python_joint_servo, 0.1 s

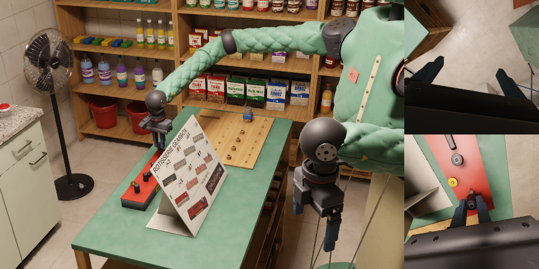R joints 68 60 -83 94 -103 79 -9, 785 -437 126, 0 -1 -100, 71 -71 0, 20. L joints 116 76 -105 102 98 -98 26, 695 582 485, 0 0 -100, 0 100 0, 110. Torso joints 888. Base. Camera 1137 1200 1135, -27 -82 -50, -94 33 -3
right.servo_j([1.184, 1.039, -1.450, 1.646, -1.792, 1.370, -0.165])
right.gripper.move(0.020)
left.servo_j([2.020, 1.332, -1.831, 1.782, 1.707, -1.717, 0.447])
left.gripper.move(0.110)
torso.move(0.888)
base.move(0.000, 0.000, 0.000)

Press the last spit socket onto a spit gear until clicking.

right.servo_j([1.181, 1.040, -1.450, 1.647, -1.794, 1.366, -0.165])
right.gripper.move(0.000)
